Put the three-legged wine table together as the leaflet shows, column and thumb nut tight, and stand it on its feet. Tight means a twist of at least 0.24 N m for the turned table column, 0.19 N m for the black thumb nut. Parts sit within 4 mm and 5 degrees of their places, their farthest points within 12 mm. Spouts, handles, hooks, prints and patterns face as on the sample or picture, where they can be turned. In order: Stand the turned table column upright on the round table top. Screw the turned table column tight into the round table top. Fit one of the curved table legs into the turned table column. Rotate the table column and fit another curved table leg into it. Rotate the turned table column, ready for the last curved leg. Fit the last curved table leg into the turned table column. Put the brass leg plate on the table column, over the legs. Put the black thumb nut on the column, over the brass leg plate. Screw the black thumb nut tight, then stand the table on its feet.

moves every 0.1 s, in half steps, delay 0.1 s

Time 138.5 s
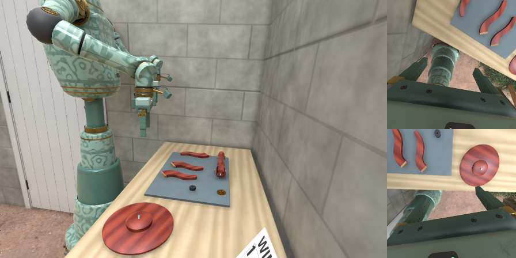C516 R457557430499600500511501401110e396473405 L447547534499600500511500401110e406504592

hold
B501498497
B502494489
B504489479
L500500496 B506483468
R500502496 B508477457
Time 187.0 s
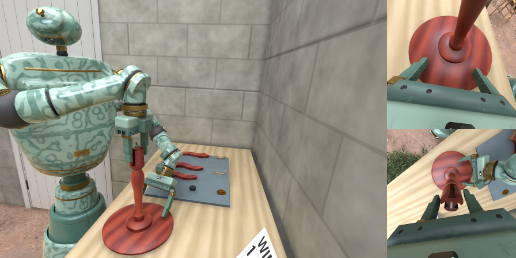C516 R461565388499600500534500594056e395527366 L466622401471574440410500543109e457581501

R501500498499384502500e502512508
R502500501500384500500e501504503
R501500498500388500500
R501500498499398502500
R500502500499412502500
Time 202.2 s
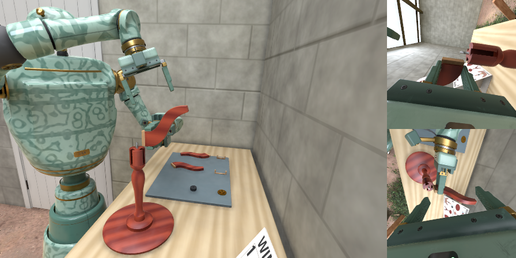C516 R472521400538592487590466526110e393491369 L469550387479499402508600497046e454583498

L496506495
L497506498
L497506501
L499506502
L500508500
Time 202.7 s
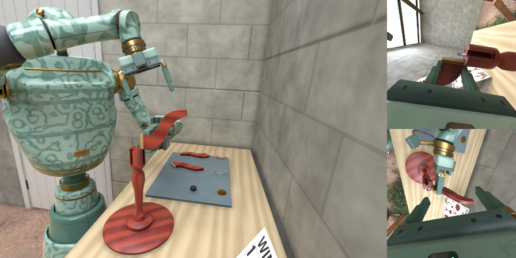C516 R472521400538592487590466526110e393491369 L469551386478498402508600497046e453584498

L500498500
hold
hold
hold
hold
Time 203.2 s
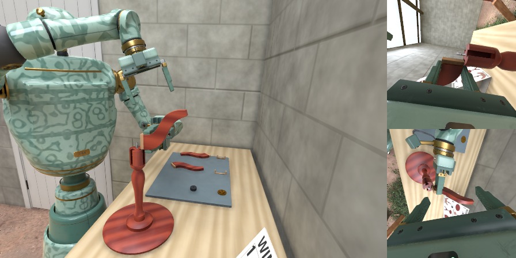C516 R472521400538592487590466526110e393492369 L469551386478499402508600497046e453583498

hold
L498500499
L498502499
hold
L497502496
hold
L496502495
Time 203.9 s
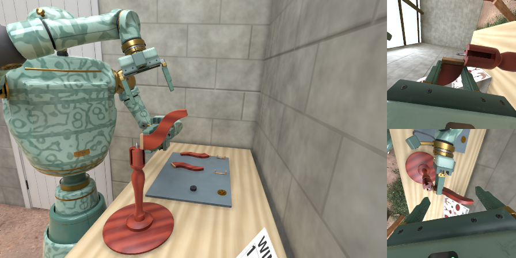C516 R472521400538592487590466527110e393491369 L469552385478499402508600497046e453583497

hold
L495498502
hold
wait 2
L497500501
L497504501
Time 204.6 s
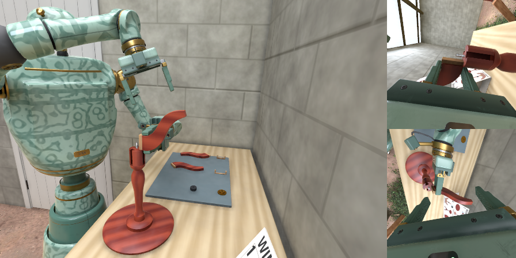C516 R472521400538592487590466526110e393491369 L468552385478499402508600497046e452584497

L497510501
L499512502
L499510502
L497510501
L497510501
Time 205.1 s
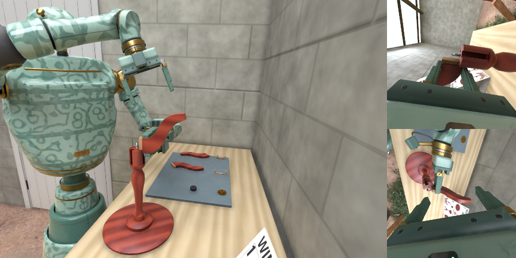C516 R472521400538592487590466526110e393491369 L468554385478499402508600497046e451584498

L497510501502500501500
L499510502
L499510502
L499510502
L499510502
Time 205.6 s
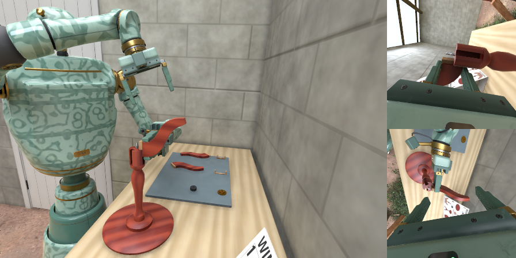C516 R472521400538592487590466526110e393491369 L468557385478499402507600498046e450585498

L499510502
L499510502
L499510502
L499510502
L499510502
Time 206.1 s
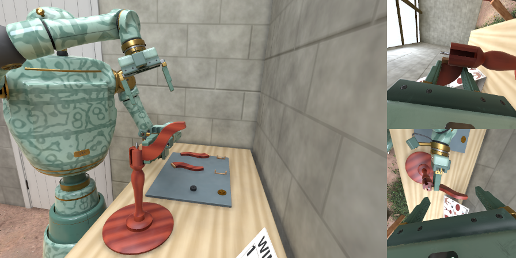C516 R472521400538592487590466526110e393491369 L468560385478499402507600497046e449586499

L499510502
L499510502
L499508502
L499508502
L499510502
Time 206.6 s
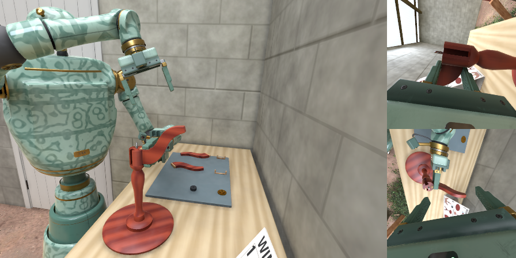C516 R472521400538592487590466526110e393491369 L468563385478499402507600498046e447586499

L499508502
hold
hold
L500500500500500500500
hold
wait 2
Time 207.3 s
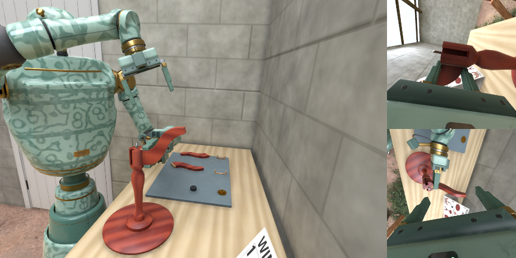C516 R472521400538592487590466526110e393492369 L468563385478499402507600497046e447586499

hold
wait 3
R498502499499498502460 L500498500500500500518
R493518492500488509460
R485538482498476520460 L500498504
R473564471499460531486 L502506517501500498500
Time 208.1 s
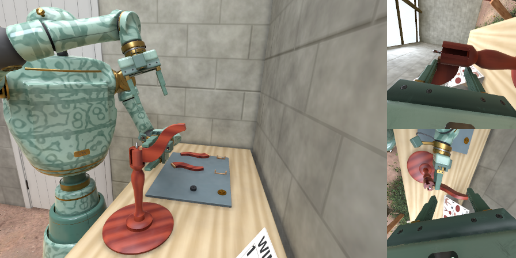C516 R470525399533594490590473535064e393494368 L468563385478499402507600497064e447586499

R465582464498448540500 L506512538503496499500
R465594464500444541500 L514524570507486504500
R469594469502448538500 L520532596512476507500
R476576477503460527500 L520552612520464513500e437502609
R487552486505476516500 L520580616528456520500e407502604
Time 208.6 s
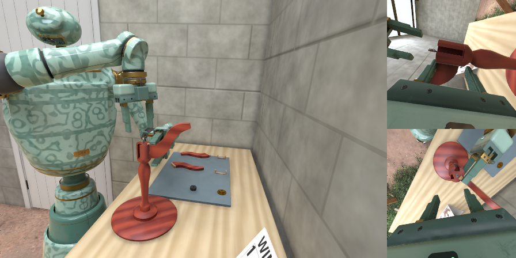C516 R463545390505600498572498570059e394506365 L471566401491503400504600503067e444587512

R497526494502490508500 L519614621539452529500e386502590
R511498501498502499500 L508504498502500501500
hold
L507508499505500503504
hold
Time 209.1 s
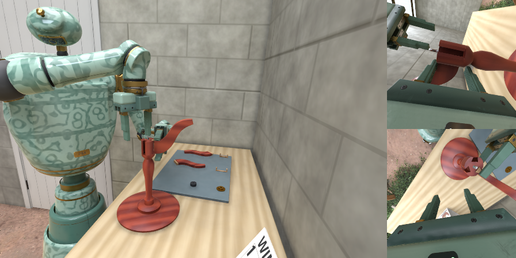C516 R462549390502600499568499573059e395509365 L472565408502503400501600503065e436587521

R500498500
L500500500500500500500
hold
hold
hold
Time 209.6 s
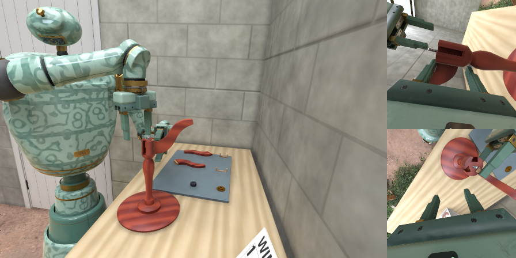C516 R462549389502600499568499573059e395509365 L472566408502504400501600504070e436587521

L500500500500500500518
hold
hold
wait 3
R500492528503496490500 L500502516502500501500
R503486557505490482500 L503506536503498502500
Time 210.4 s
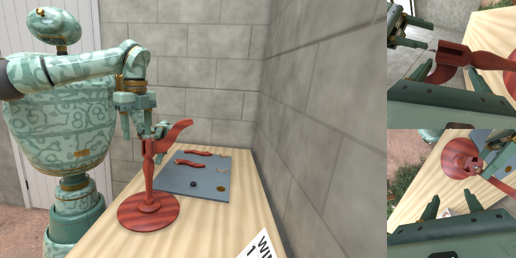C516 R462549389502600499568499573059e395509365 L472566408502504400501600504088e436587521

R507492582505478487500 L509512565507494504500
R514504590502468497500 L524518589513488505500e482472577
R513516571497468510500 L543532600524480511500e483466580
R508522539494478519500 L559544599536470518500e490462570
R502516513494488515500 L569554594546464524500e505464553
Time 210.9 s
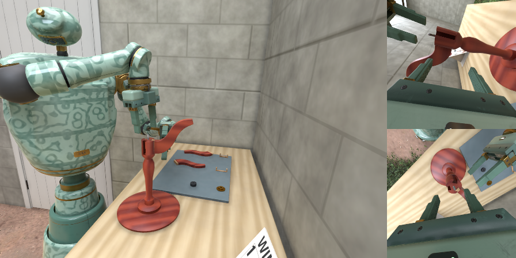C516 R464549408507600503552494585059e399511371 L477570426510515402495599514088e433581537

L569558589552462529500e524464539
R498500499 L560558593557464534500e546454537
L547558600560468536500e561436543
L531556612562476537500e568416550
L513552620562482537500e566400551
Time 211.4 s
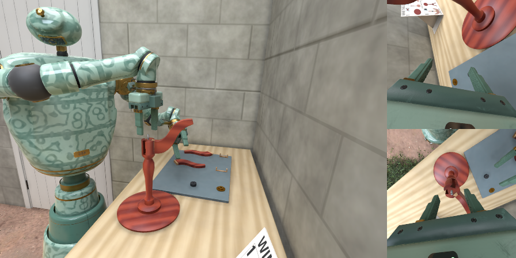C516 R465551409500600500547500588059e402511376 L493585450526562426461577551088e440569550

L493548627562492532500e550400546
L480548631561502530500e533410539
L468550631558510523500e515428531
L463552628555514517500e496450528
L463554615549518511500e488470521
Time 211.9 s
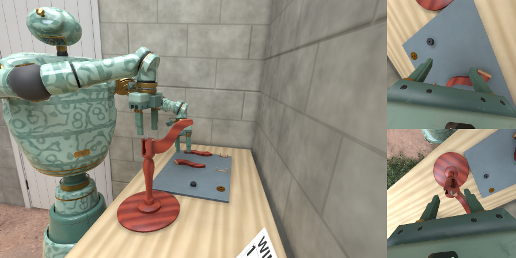C516 R465551409500600500547500588059e402511376 L491598483507595471444528578088e450547561

L469556597539518508500e486486513
L478548568528514504500e489494508
L487536543517508503500e494498503
L495518520509504500500e497502501
hold
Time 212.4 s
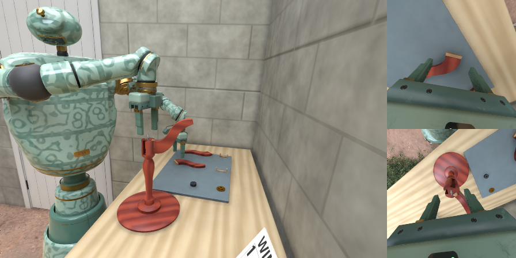C516 R465551409500600500547500588059e402511376 L484611504500600499454500589088e446543565

hold
L498500499
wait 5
R500500500
hold
R500500500
R500500500
hold
R500502500 L500500500500502500477
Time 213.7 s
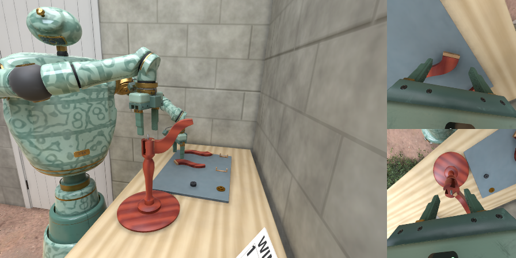C516 R465551409500600500547500588059e402511376 L484612505500600501455499589088e446544565

R499512502 L503512499500506500500
R501526503 L505526498498510499500
R501540503 L505540498498512499500
R502546501 L503546499498510499500
R500540500 L503540499500506500500
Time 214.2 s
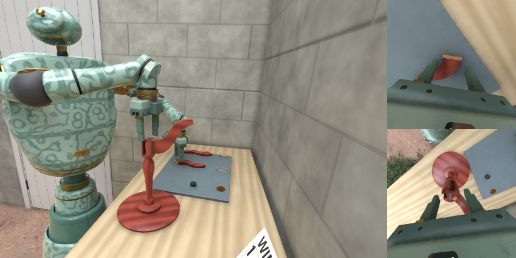C516 R465557410500600500547500588059e402514376 L485618505500600500461500592065e446546564

R498528499 L501528498
R498514499
L497502501
hold
hold
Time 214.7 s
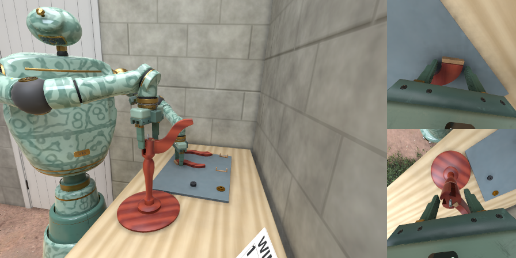C516 R465563410500600500547500588059e402519376 L485623505500600500463500593065e446549562

R500498500500500500476 L500500500500500500460
L500500500500500500460
L500498500500500500460
L498498499500500500490
L498498499500500500490
R499500502500500500491 L500498500498500499490
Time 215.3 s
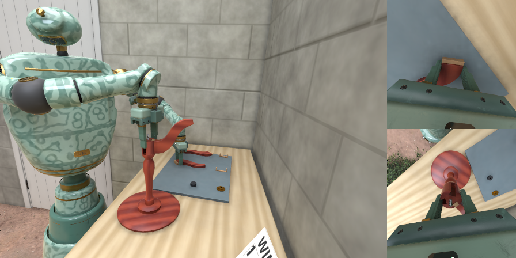C516 R465562410500600500547500588043e402519376 L485623505499600500463499593046e446549562

hold
hold
L500500500
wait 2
R499494497 L500496500
R497488494500504500500 L500490500
R495484484500528500500 L500484500
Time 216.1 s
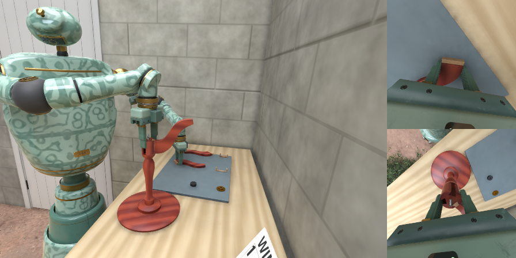C516 R465562410500600500547500588042e402519376 L485623505500600500462500593046e446549562

R496484475500556500500 L497478501
R494488467500584500500 L497476501
R493488459500602500500 L499472502
R491488454498610499500 L498472499e501492503
R491492454498612499500 L497472501
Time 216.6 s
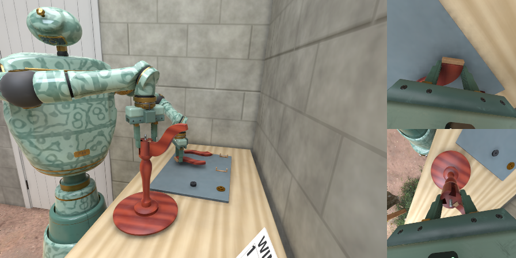C516 R464561403499600501588500548042e399513371 L485618505500600499462500593046e446546564

R490494456498612499500 L500472500
R489494457500608500500 L499472502
R491496463500594500500 L499474502
R492500473500572500500 L497474501
R495502484500540500500 L499474502
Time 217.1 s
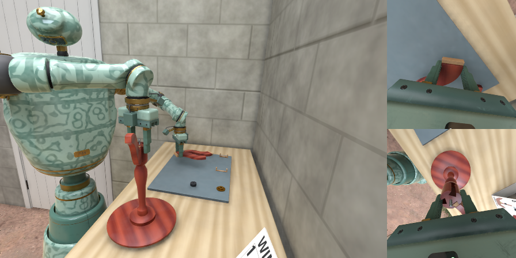C516 R462561391501600501588500453042e394506365 L485611505500600500463500593046e446543565

R497502494499514502500 L500476500
R499502502 L500482500
R499502502 L497490501
R497502501 L499494502
R497502501
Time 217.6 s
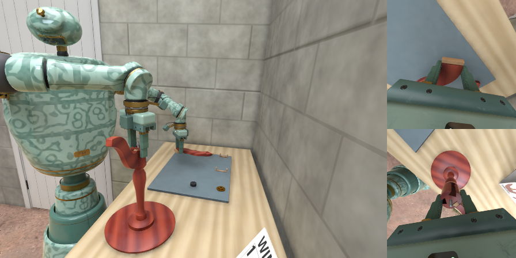C516 R462562389500600500578500438042e394506364 L485606505500600500463500593046e447541566

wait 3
R500504500
R500506500
R500508500
R500510500
R500510500501512498500
R500510500501522498500
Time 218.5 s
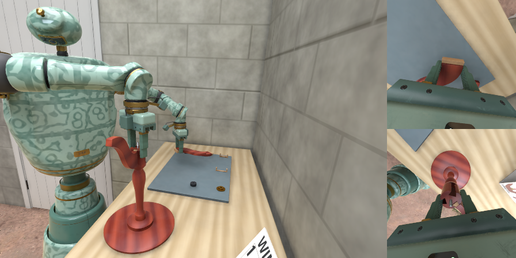C516 R462563389499600499578500438042e394506364 L485606505500600500463500593046e447541566

R500510500502526497500
R500510500502526497500
R500510500502524497500
R500510500502520497500
hold
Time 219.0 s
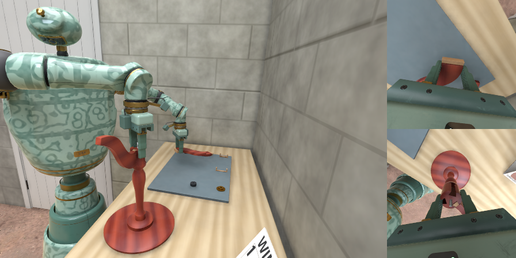C516 R462563389499600499565500424042e394504365 L485606505500600500463500593046e447541566

hold
hold
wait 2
R502510501502516497500
R502510501502526497500
R500510500502530497500
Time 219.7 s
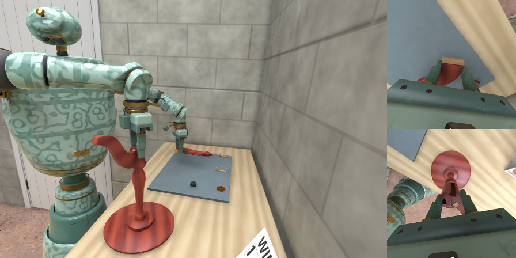C516 R462563389499600499559500419042e394504365 L485606505500600500463500593046e447541566

R500510500502528497500
R502506501502522497500
R502504501502514497500
R502502501502508497500
hold
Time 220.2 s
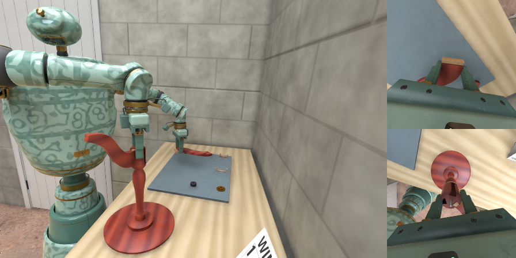C516 R462563389499600499543500410042e394502365 L485606505500600500463500593046e447541566

hold
R500494500500500500500
hold
hold
R497496501
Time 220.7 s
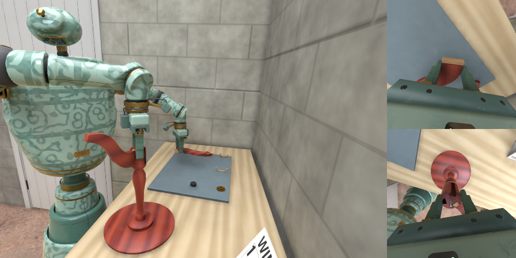C516 R462563389499600499542500409042e394502365 L485606505500600500463500593046e447541566

hold
R497500501500500500540
R499500502500500500540
R499500502500500500540
R498500499500500500534
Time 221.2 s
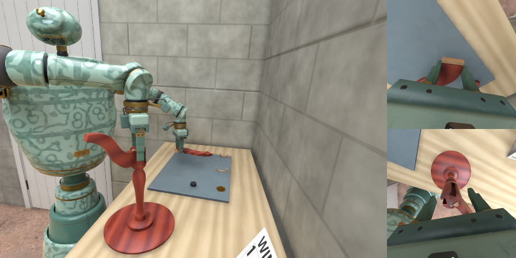C516 R462563389499600499542500409085e394502365 L485606505500600500463500593046e447541566

R498500499
hold
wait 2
R501488503501496498500 L498486487498502499500
R501472503502488497500 L495470468493504501500
R500442500501478498500 L491450438477508503500
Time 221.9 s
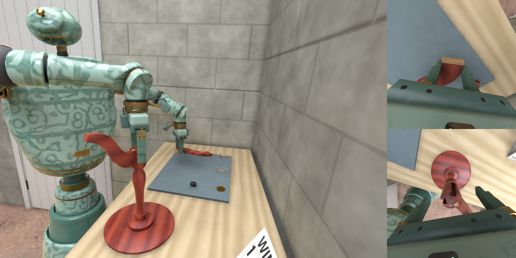C516 R462562389499600499543500410110e394502365 L485605504500600499463501593046e447541565

R500416500500468500500 L488436411461514504500
R504396509502468497500 L486432386445520504500
R511390522507474492500 L484432369434522504500
R524394539513488485500 L481430361426522502500
R534402554519502479500 L481430361421522497500e484584463
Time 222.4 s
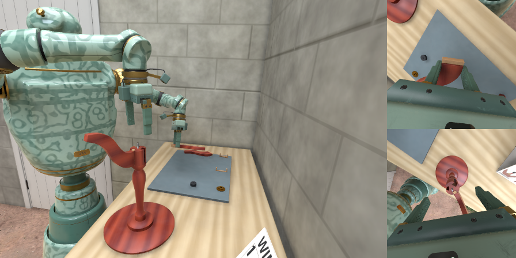C516 R463540391503600502563500422110e393493367 L482590479494593464475534591046e450544563

R541414562523512476500 L481430361422518493500e478600449
R541428562524516477500 L481428361424514489500e479606431
R533448548519514483500 L482426364427512487500e479606415
R521468532510510490500 L481426366431508484500e477606398
R510484515506504494500 L482426368436504483500e473598384
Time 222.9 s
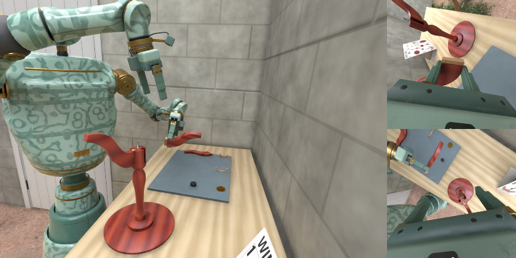C516 R473519405522596519557503418110e394486374 L477572444488551415491585553046e447567548

L481428370444500482500e473586372
L480432372451498482500e476570363
L482440373459498484500e479552362
L483450378470498488500e485532368
L483460387482498492500e491516380
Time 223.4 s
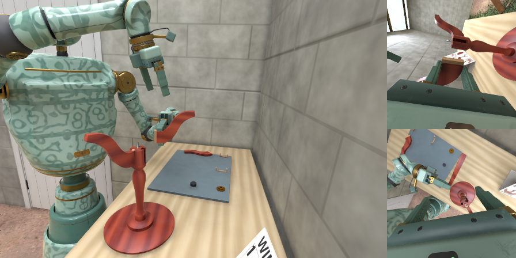C516 R474517407525595521556504417110e394485374 L473555410491508401506600508046e442587515

R499500502 L486474414490498497500e497506411
L490486444e497500443
L495494472
hold
hold
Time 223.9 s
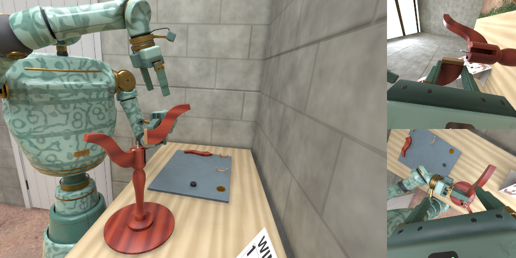C516 R474517407525595521556504417110e394485374 L471549391492500400509600499046e441589495

hold
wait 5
L497502496500502500500
L497504494
L496504491499504502500
L496504491
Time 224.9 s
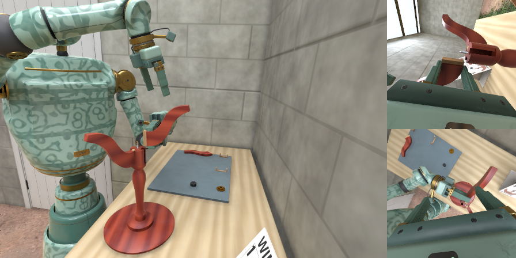C516 R474517407525595521556504417110e394485374 L470550389491499400509600499046e441589494

L496504491500504500500
L495504493500504500500
L496504495
L497506498
L497508501
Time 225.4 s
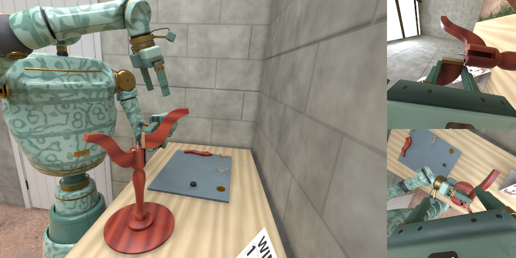C516 R474517407525595521556504417110e394485374 L470551387489499401508600498046e442588493

L499508502
L500498500
hold
hold
hold
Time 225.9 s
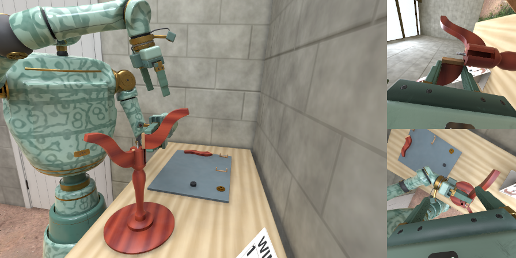C516 R474518407525595521556504417110e394485374 L470551387489499401508600498046e442588493

hold
hold
L497500501
L498502499
hold
L499502497
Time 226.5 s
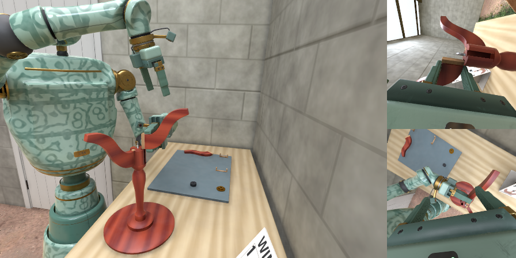C516 R474517407525595521556504417110e394485374 L470551387489499401508600498046e442588493

L498502495
hold
L497502498
L495498502
hold
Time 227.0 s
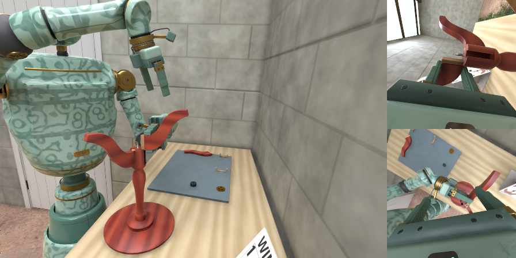C516 R474518407525595521556504417110e394485374 L469552387489499401508600498046e441589493

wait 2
L497500501
L497504501
L497510501
L498510499
L498510499
